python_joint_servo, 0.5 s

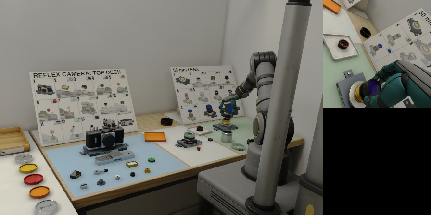R joints 33 43 -14 74 52 59 -92, 517 -278 72, 0 0 -100, 92 40 0, 33, tips 13 16 104, 18 61 105, 3 61 105. Torso joints 474. Base. Camera -487 790 499, 80 -54 -28, -55 -84 6
arm.servo_j([0.582, 0.745, -0.239, 1.297, 0.910, 1.026, -1.611])
arm.gripper.move(0.033)
arm.move_thumb(0.013, 0.016, 0.104)
arm.move_index(0.018, 0.061, 0.105)
arm.move_middle(0.003, 0.061, 0.105)
torso.move(0.474)
base.move(0.000, 0.000, 0.000)

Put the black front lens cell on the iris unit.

arm.servo_j([0.585, 0.759, -0.229, 1.311, 0.921, 1.003, -1.631])
arm.gripper.move(0.019)
arm.move_thumb(0.014, 0.031, 0.101)
arm.move_index(0.018, 0.050, 0.103)
arm.move_middle(0.004, 0.055, 0.103)
